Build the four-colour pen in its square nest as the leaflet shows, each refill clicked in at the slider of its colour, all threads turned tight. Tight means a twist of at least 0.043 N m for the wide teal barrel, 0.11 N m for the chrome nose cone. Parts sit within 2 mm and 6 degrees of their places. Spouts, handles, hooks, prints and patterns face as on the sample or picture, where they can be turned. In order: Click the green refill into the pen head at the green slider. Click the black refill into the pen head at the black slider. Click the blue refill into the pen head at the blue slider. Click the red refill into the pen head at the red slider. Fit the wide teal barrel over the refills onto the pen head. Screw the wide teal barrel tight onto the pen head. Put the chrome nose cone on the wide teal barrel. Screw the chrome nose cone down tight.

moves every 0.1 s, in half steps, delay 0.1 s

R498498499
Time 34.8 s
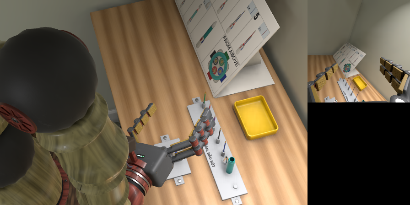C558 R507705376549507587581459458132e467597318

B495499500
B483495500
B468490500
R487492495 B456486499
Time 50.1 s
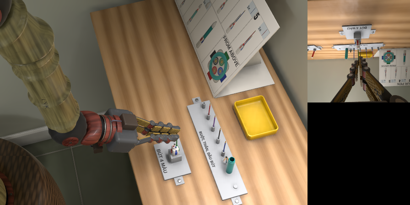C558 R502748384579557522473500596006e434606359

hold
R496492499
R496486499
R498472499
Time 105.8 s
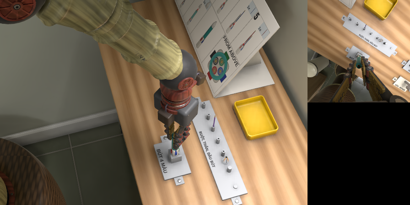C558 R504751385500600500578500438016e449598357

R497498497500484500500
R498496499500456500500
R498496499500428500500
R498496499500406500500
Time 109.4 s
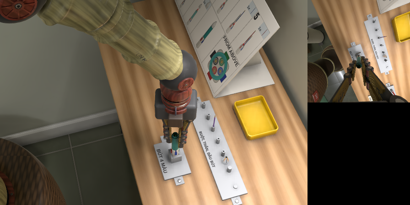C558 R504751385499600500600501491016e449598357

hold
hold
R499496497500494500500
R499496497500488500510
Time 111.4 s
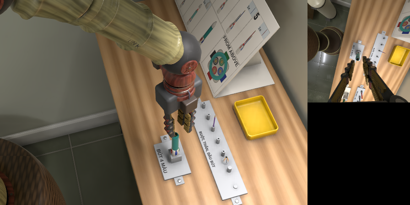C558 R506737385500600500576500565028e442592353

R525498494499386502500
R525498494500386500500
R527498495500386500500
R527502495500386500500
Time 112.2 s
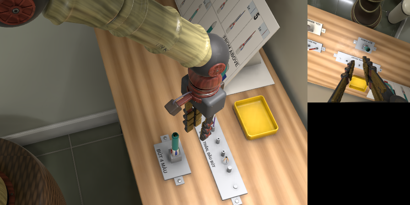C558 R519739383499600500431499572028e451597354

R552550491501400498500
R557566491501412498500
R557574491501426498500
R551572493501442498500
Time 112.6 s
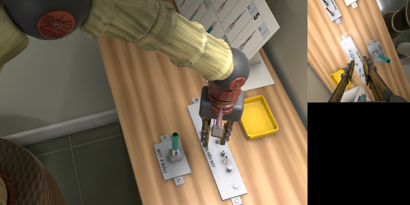C558 R530749382499600500400499509028e462606356

R534560495501462498500
R517546495501480496500
R503528497501492496500
R499512497
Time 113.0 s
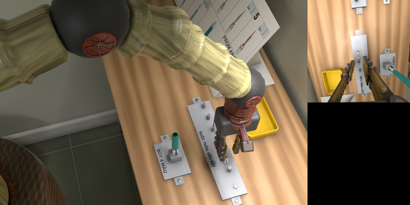C558 R539763381499600500402499478028e472616357

R500502500
hold
hold
hold
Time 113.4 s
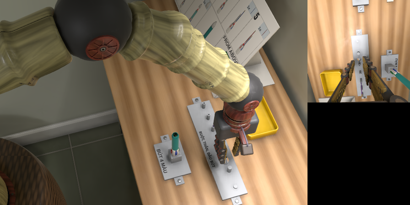C558 R539765381500600500403500477028e473618358

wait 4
R497500497
R497506497
R496518499
R496528499
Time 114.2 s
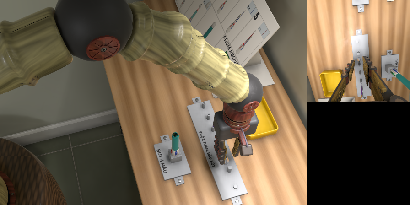C558 R539766381500600500403500477028e473618358

R496536499
R496534499
R494524498
R496510499500500500472
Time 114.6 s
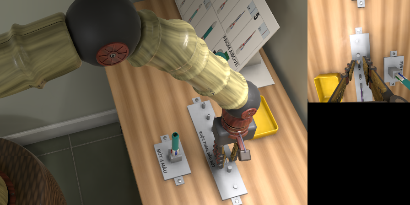C558 R538773381499600500403499477028e476623359

R498500499
R499500497
hold
hold
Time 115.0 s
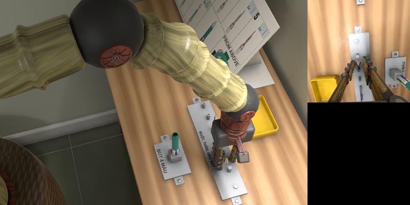C558 R538775381499600500403499477028e477624359

R498496499
hold
hold
hold
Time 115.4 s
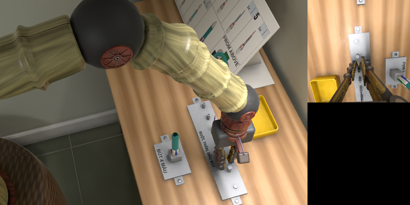C558 R538775381499600500403499477016e477625359

R499492497
R499486497
R498470499
R494456500500494500500
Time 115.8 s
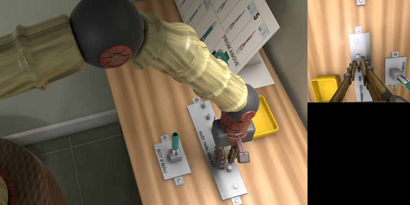C558 R538775381499600500403499477016e477624359

R483436500500476500500
R468426501500454500500
R456414503500434500500
R447410504500420500500
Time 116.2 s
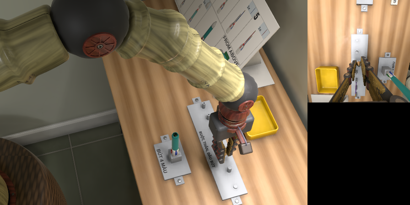C558 R535763382500600500408500461016e470615358

R443406505499412502500
R438410505499408502500
R430422506499408502500e432452488
R423438506499410502500
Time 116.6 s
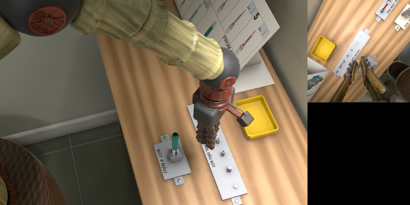C558 R524745383501600500447500415016e456600355

R421462506499420504500
R430480506501434503500
R447504504501454503500
R468512501501474503500
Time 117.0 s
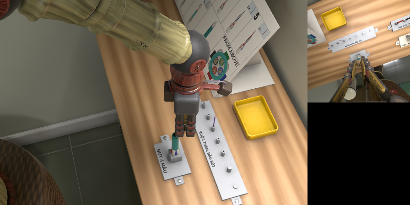C558 R508736384500600500501500400016e442593353

R485512499499488502500
R494508498
R496502499
hold
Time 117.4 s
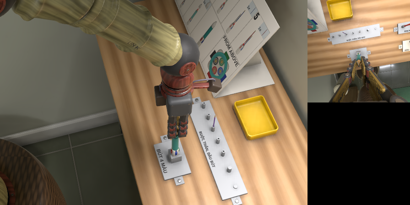C558 R505739385499600500514500401016e442593354

hold
hold
hold
hold
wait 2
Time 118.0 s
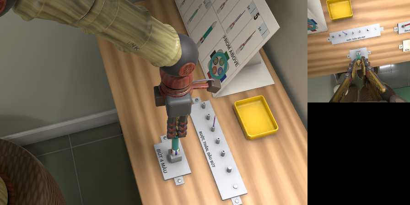C558 R504739385499600500514500401016e442593354

R499498497
R499500497
R499506497
R498510499
R498514499
R496512499
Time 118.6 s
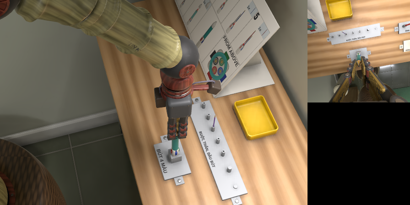C558 R504741385499600500514500401016e443594354

R497506497
R499500497
R499498497
hold
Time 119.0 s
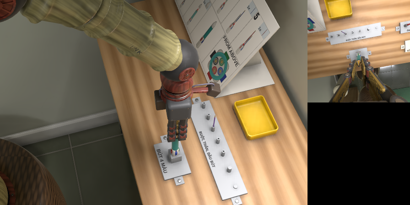C558 R504743385499600500514500401016e444595355

hold
R498498499500522500500
R498500499500546500500
R498500499500576500500
R497498497500598500500
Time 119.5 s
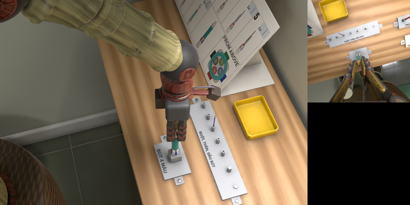C558 R504744385499600500498500400016e444595355

R497498497500610500500
R499498497500612500500
R498498499500612500500
R498498499500612500500
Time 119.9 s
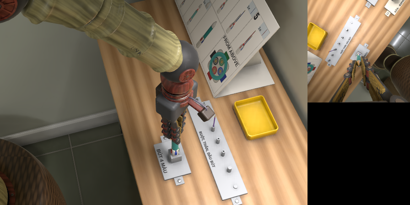C558 R504744385499600500438499421016e444595355

R498498499500612500500
R498498499500612500500
R498498499501612498500
R498498499501612498500
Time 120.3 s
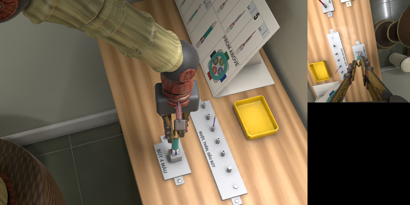C558 R504744385499600500400499500016e445595355

R499498497500612500500
R499498497500612500500
R499498497501612498500
R496498499501612498500
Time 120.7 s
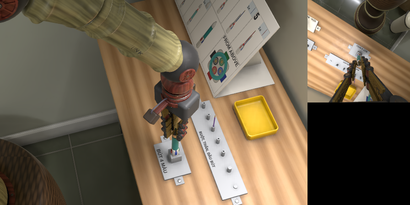C558 R504744385499600500431499572016e445595355

R496498499500612500500
R499498497500612500500
R499498497500612500500
R499498497500612500500
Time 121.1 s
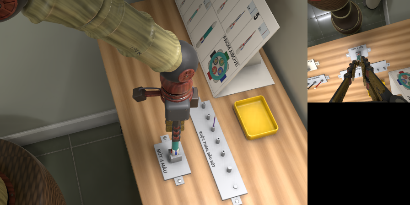C558 R504744385499600500504500600016e445595355

R498498499500612500500
R498498499500612500500
R496498499501612498500
R497498497501612498500
